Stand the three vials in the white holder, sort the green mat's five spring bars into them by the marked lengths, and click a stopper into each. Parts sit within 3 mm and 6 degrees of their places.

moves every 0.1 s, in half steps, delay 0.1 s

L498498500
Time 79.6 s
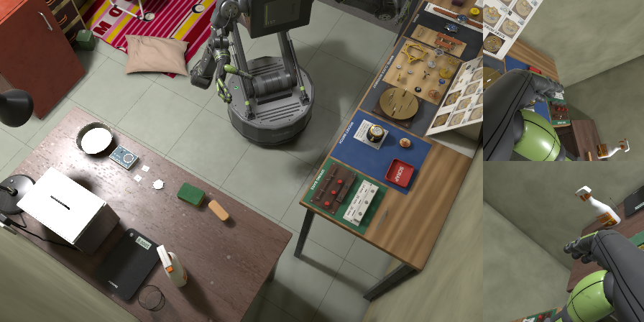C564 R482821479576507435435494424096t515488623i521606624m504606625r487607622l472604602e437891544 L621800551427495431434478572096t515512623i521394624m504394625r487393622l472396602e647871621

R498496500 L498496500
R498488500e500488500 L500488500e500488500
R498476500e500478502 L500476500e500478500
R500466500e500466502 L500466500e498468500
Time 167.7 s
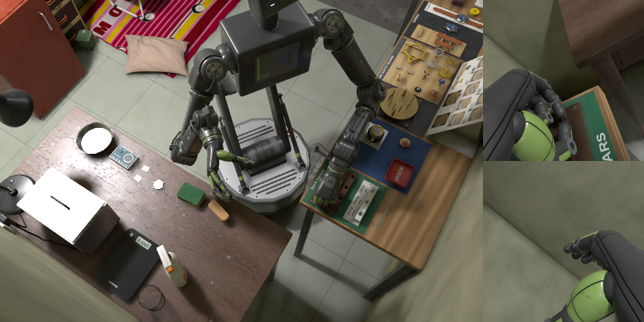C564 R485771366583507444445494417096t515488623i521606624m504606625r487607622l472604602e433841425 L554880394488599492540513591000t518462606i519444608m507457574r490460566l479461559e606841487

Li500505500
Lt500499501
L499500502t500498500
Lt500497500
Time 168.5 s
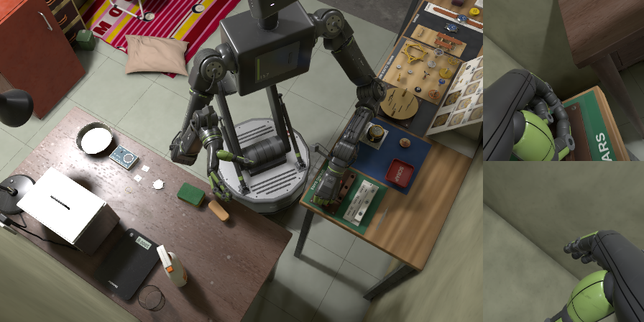C564 R485771366583507444445494417096t515488623i521606624m504606625r487607622l472604602e433841425 L554881394488599491540513591000t517460606i519448608m507457573r490460565l479461559e606841487

L500496503m500500497r500500497l501500497
L500486503t501494497m500500497r500500497
L502476501499498502500i499506497m500500497l501499498
L508472503501496506500m500500497r500500497l500500498
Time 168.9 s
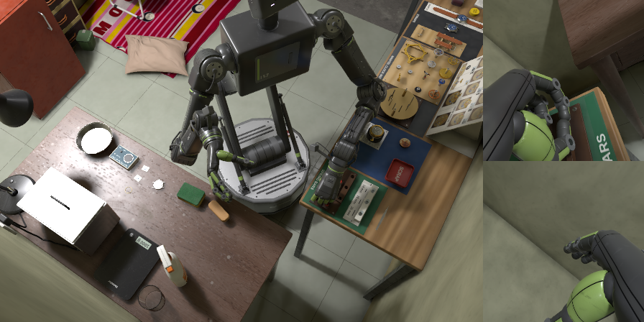C564 R485771365583507444445494417096t515488623i521606624m504606625r487607622l472604602e433841425 L554878394487599491540513591000t518460606i523449608m507456569r490460562l479460556e607841486

L514470508501494513500i498506496m500500497r500500497l500500498
L524466512502490521500
L531466515505486528500m500500497r500499497l500499498
L539470515504484532500m500500497l500499498
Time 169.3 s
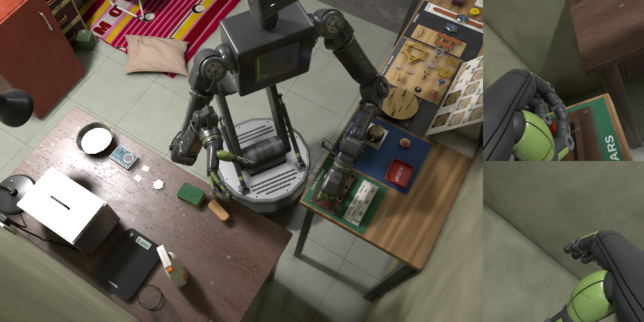C564 R485771365583507444445494417096t515488623i521606624m504606625r487607622l472604602e433841425 L558873396477597492533516593000t517460605i520450608m507456566r490460559l479460554e609840489

L542478513506484533500l500499498
L548484509506486533500m500499498r500499499
L551490507504486532500r500499499l500499499
L553496508504484532500r500499499l500499499
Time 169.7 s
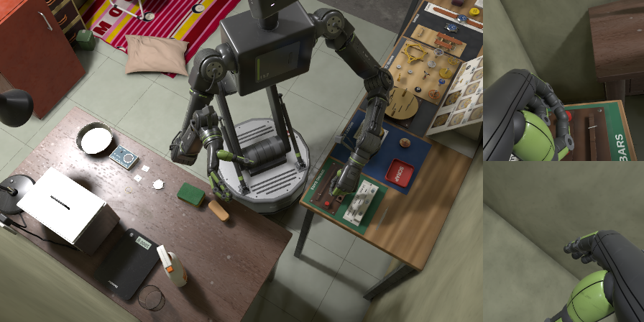C564 R485771366583507444445494417096t515488623i521606624m504606625r487607622l472604602e433841425 L566868398455589492518518597000t517460605i519450608m507456563r490459557l478459552e614840496

L554498506503484534500t501499500i500502499m500499499r499499499
L554498506503484534500i501501499m500500502r499499501l501500501
L556498507504484532500t501500500m500501503r500500502l501501502
L556496507504484532500i501501499m500501504r500500503l501501503
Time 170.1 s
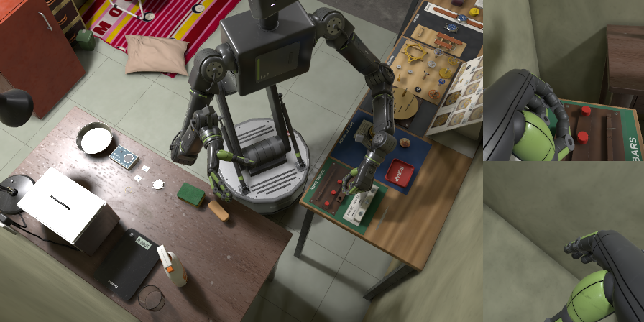C564 R485771366583507444445494417096t515488623i521606624m504606625r487607622l472604602e433841425 L579867399434574487500518598000t517460606i520449608m507456564r490458557l479459552e616841504

L553498505504486532500
L553498505504486532500m500500502r500500502
L553498505504484532500
L551500507504484532500l500501501
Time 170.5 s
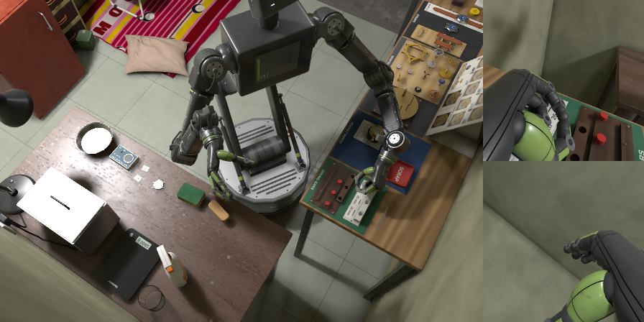C564 R485771366583507444445494417096t515488623i521606624m504606625r487607622l472604602e433841425 L590866399420556480485513598000t518461606i520449608m507456567r490458560l479459554e615843507

L550500508506484533500
L551506507506484533500
L546506500504486532500
L533512494503490524500
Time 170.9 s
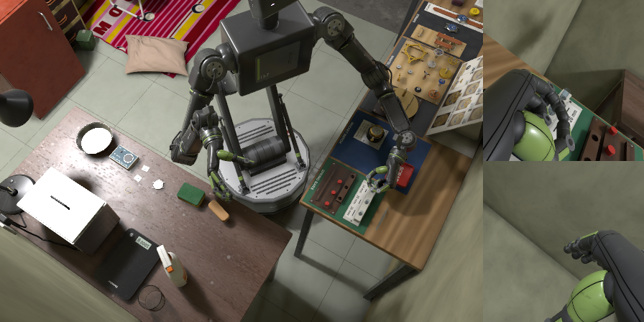C564 R485771366583507444445494417096t515488623i521606624m504606625r487607622l472604602e433841425 L601866400411536472472504596000t518461606i520449608m507456567r490458560l478460555e613845507

L520516489502492518500
L510510492t500498499
L501504498500498503500
hold
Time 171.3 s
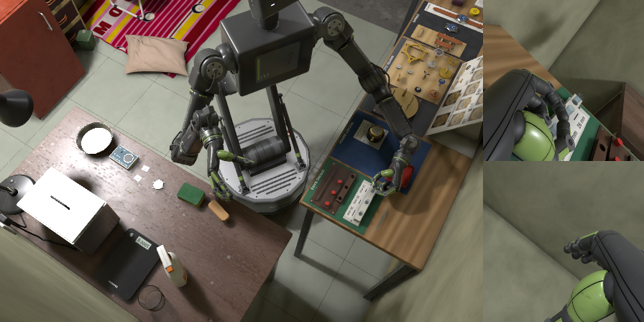C564 R485771366583507444445494417096t515488623i521606624m504606625r487607622l472604602e433841425 L604868398409529469468501595000t517460606i520449608m507456567r490458560l478460555e610846504

Li500502499m500500501
hold
hold
hold
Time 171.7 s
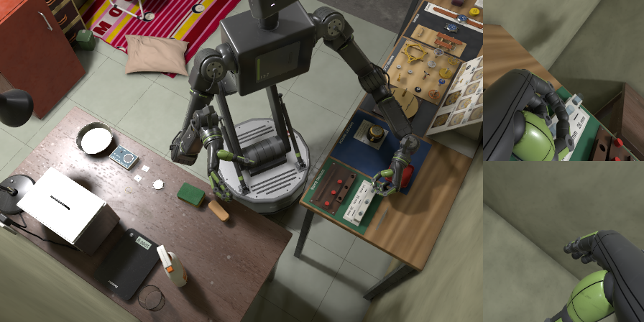C564 R485771366583507444445494417096t515488623i521606624m504606625r487607622l472604602e433841425 L603869398409529469468501595000t517460606i520449608m507456568r490458560l478460555e610846505

hold
hold
L502500501
L503504502
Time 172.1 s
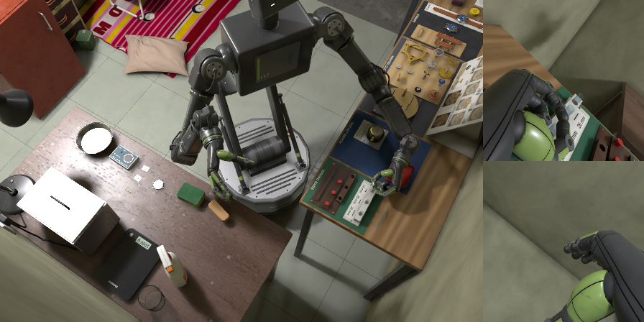C564 R485771366583507444445494417096t515488623i521606624m504606625r487607622l472604602e433841425 L604869398409529469468501595000t517460606i520449608m507456568r490458560l478460555e610846504

hold
hold
Lt500501500i499499499m500500501r500501501l501500501
Lt500505501i499494500m499500504r500502503l500500502
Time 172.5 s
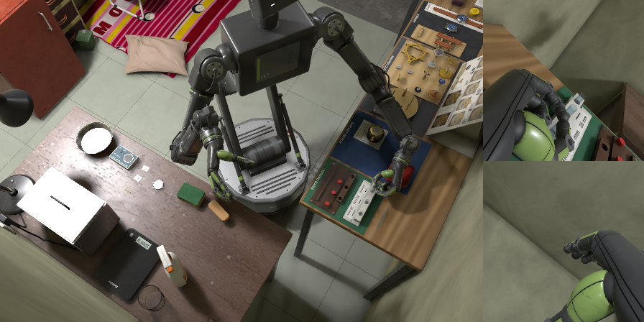C564 R485771366583507444445494417096t515488623i521606624m504606625r487607622l472604602e433841425 L604869398409529469468501595000t517460606i520449608m507456568r490459561l479460555e610846504

Lt500507501i498490500m499500506r500502504l500500503
Lm500501504l500500503
Li499494500m500500502r500500502
Lm500500501r500500502
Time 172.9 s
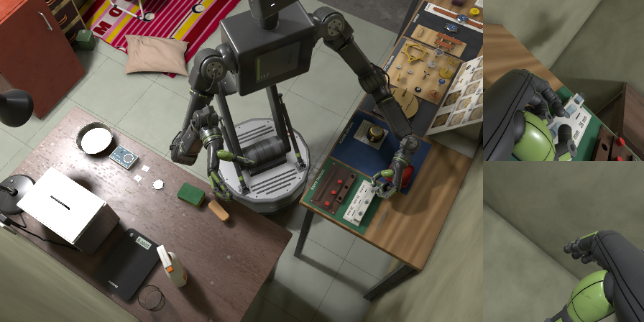C564 R485771366583507444445494417096t515488623i521606624m504606625r487607622l472604602e433841425 L604869398409529469468501595004t517467606i518440608m506457574r490461564l478460558e610846504

Ll500500501
Lr500499501
Ll500501501
hold
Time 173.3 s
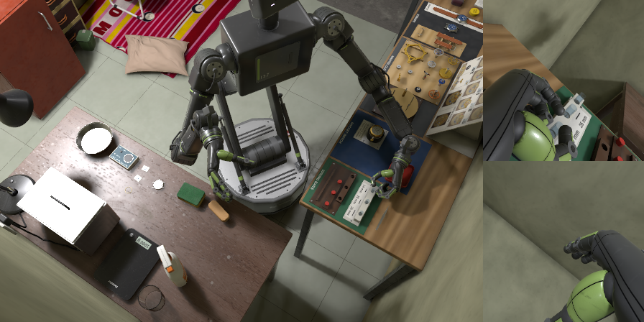C564 R485771366583507444445494417096t515488623i521606624m504606625r487607622l472604602e433841425 L604869398409529469468501595005t517467607i518438608m506456574r490460566l478460559e610846504

hold
hold
L497474505501498498500
L490450508501496496500t501497499i500502499m500500499r500500499l501500499
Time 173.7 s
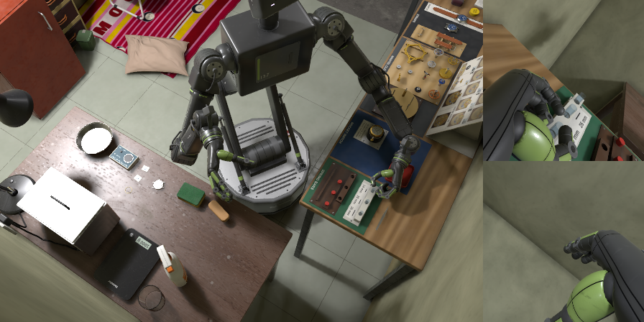C564 R485771366583507444445494417096t515488623i521606624m504606625r487607622l472604602e433841425 L604869398409529469468501595005t517468607i518438608m506456574r490460566l478461560e610846504

L480430515505490486500t501499500i500501500m500500499r500501500l501500500e540474555
L471422521505484479500t500497499i500502499m500500498r500500499l500500499e555456568
L463430525504480476500t501495498i501504498m500500497r500500497l500500497e559444563
L456444525504480476500i501505498m500500497l501500497e550442547
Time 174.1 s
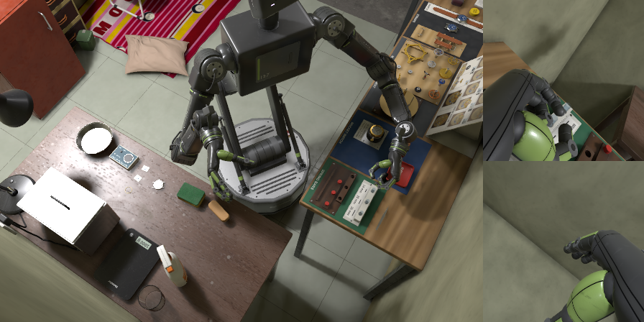C564 R485771366583507444445494417096t515488623i521606624m504606625r487607622l472604602e433841425 L598854402418543461458502591001t518464606i518440607m506456572r490460565l479461558e621838518

L453458521506482477500t500501501i500500501m500500502r500500501l500500501e534454531
L455466520505482479500t499503501m500500503
L455472520505482479500t499504502
L453472521506480477500t500499499i500502499m500499500
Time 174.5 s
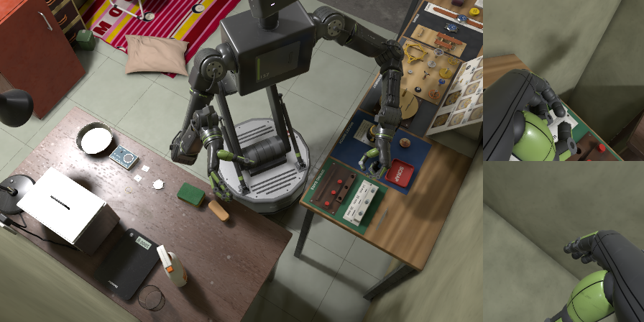C564 R485771366583507444445494417096t515488623i521606624m504606625r487607622l472604602e433841425 L590848405430555454448506585001t518465606i518441607m506457574r490460565l479461559e625832523

L452472523506478475500t500500501i500500501m500500501
L450470523507476473500
L450470523507476473500t500501501i500499501m500500501
L451470522507478473500
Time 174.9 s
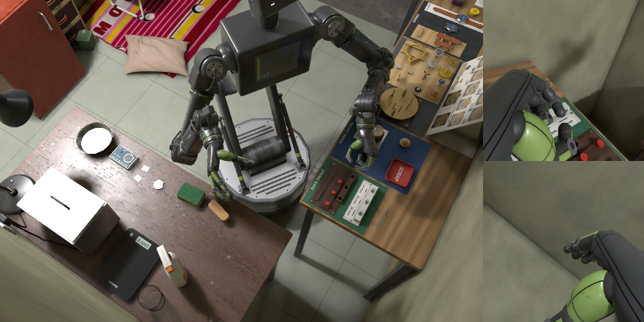C564 R485771366583507444445494417096t515488623i521606624m504606625r487607622l472604602e433841425 L579842410453570447435513575002t518465607i518440608m506457574r490460566l478461559e617843519

L452474520506480475500e466528437
L461478517505484479500e469520439
L474484513503488485500e475512456
L487492508503494492500
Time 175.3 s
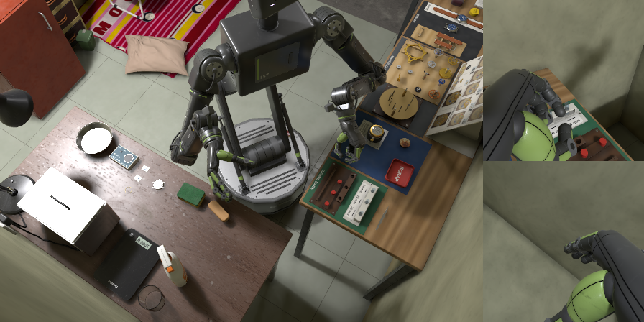C564 R485771365583507444445494417096t515488623i521606624m504606625r487607622l472604602e433841425 L571838414471578444429521567002t518465607i518440608m506456574r490460566l478461559e610847507

hold
hold
hold
E497500
E482497
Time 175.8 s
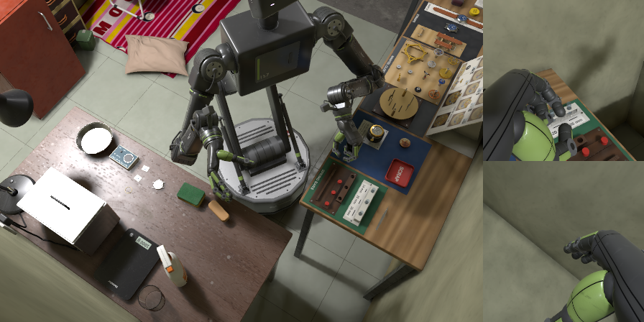C564 R485771366583507444445494417096t515488623i521606624m504606625r487607622l472604602e433841425 L571838414472579445429522567002t518465607i518440608m506456574r490460566l478461559e609847506

E457491
E426484
E395478
E369473
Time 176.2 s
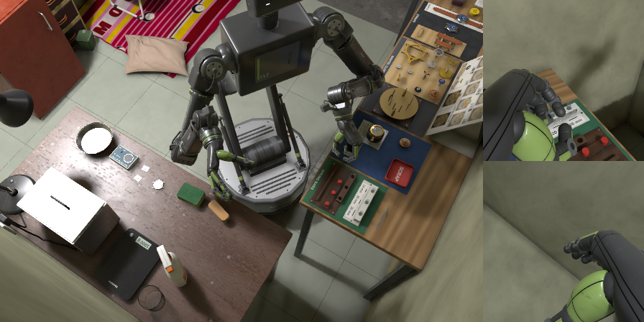C564 R485771366583507444445494417096t515488623i521606624m504606625r487607622l472604602e433841425 L571838414472579445429522567002t518465607i518440608m506456574r490460566l478461559e610847506

E350469
E339466
E338466
E345468
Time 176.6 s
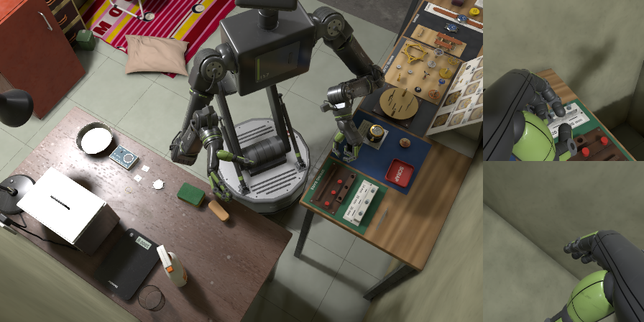C564 R485771366583507444445494417096t515488623i521606624m504606625r487607622l472604602e433841425 L571838414472579445429522567002t518465607i518440608m506456574r490460566l478461559e610847506

E361471
E384476
E414482
E448489
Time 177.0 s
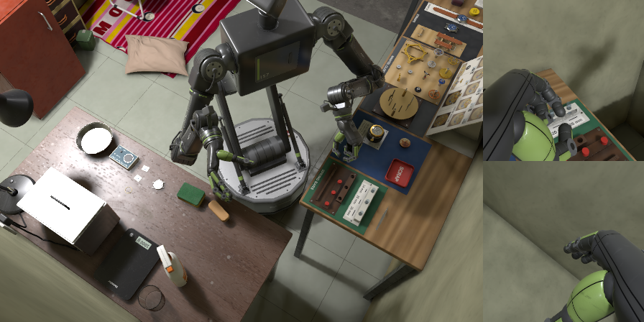C564 R485771366583507444445494417096t515488623i521606624m504606625r487607622l472604602e433841425 L571838414472579445429522567002t518465607i518440608m506456574r490460566l478461559e610847506

hold
hold
hold
hold
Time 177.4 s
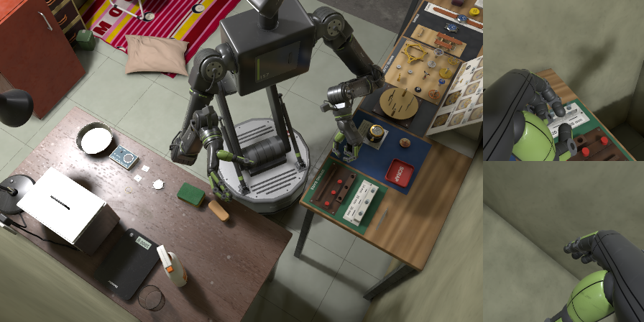C564 R485771366583507444445494417096t515488623i521606624m504606625r487607622l472604602e433841425 L571838414472579445429522567002t518465607i518440608m506456574r490460566l478461559e610847506

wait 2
E501500
E510502
E529505
E555510
E583516
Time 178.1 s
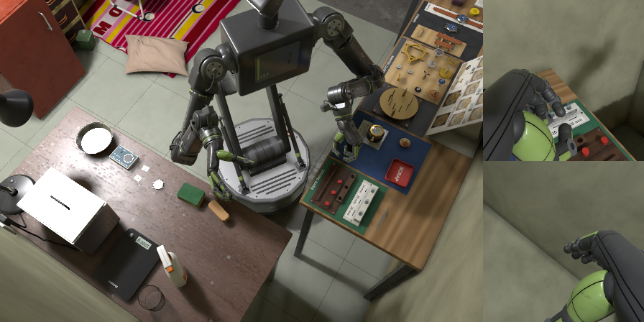C564 R485771366583507444445494417096t515488623i521606624m504606625r487607622l472604602e433841425 L571838414472579445429522567002t518465607i518440608m506456574r490460566l478461559e610847506

E610521
E632525
E651529
E665532
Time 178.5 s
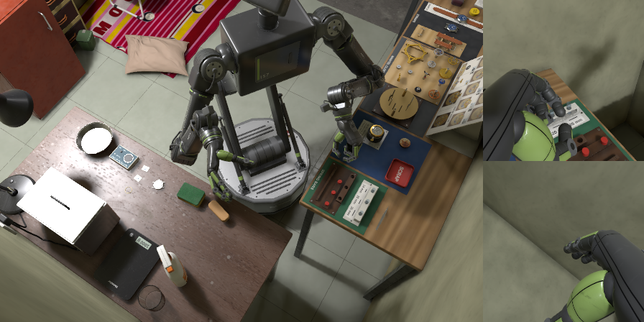C564 R485771366583507444445494417096t515488623i521606624m504606625r487607622l472604602e433841425 L571838414472579445429522567002t518465607i518440608m506456574r490460566l478461559e610847506

E672533
E674533
E671532
E662531
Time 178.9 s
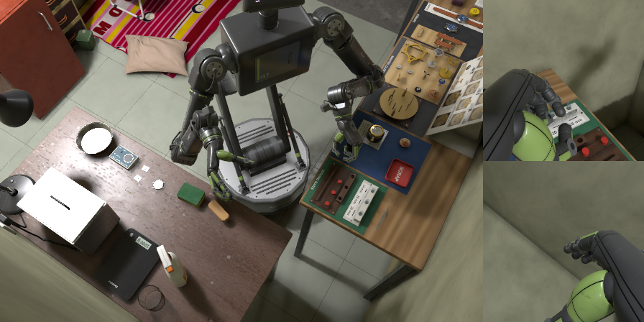C564 R485771366583507444445494417096t515488623i521606624m504606625r487607622l472604602e433841425 L571838414472579445429522567002t518465607i518440608m506456574r490460566l478461559e610847506

E646528
E626524
E602519
E574514
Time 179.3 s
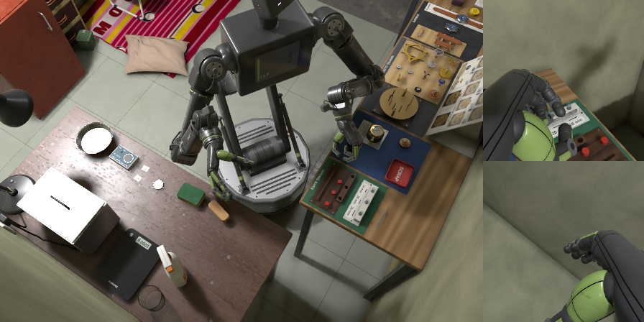C564 R485771366583507444445494417096t515488623i521606624m504606625r487607622l472604602e433841425 L571838414472579445429522567002t518465607i518440608m506456574r490460566l478461559e610847506

E544508
hold
hold
hold
